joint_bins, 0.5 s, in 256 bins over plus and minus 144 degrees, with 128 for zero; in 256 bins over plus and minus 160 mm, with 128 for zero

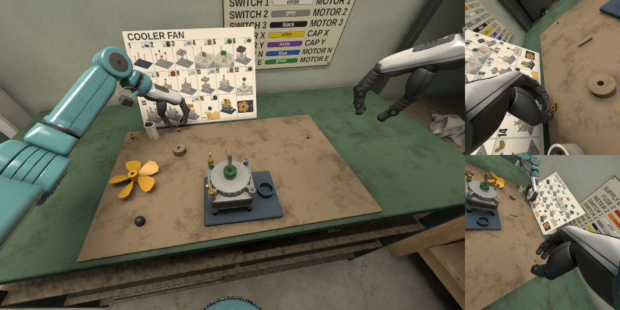R joints 134 71 -97 108 110 -71 -6, 499 -288 202, 0 0 -100, 70 71 0, 24, tips 15 28 125, 23 66 126, 6 67 126. L joints 81 26 -41 62 75 -82 -39, 668 191 45, 0 1 -100, -49 87 1, 24, tips 15 -28 124, 24 -67 125, 6 -67 125. Torso joints 190. Base. Head 0 48. Camera 199 0 400, 67 0 -74, 0 -100 0

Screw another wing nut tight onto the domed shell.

128 128 128 128 128 128 128 63 128 128 128 128 128 128 128 128 128 125 129 128 131 126 130 131 64 128 128 128 128 128 128 128 128 128 128 128 128 128 128 128
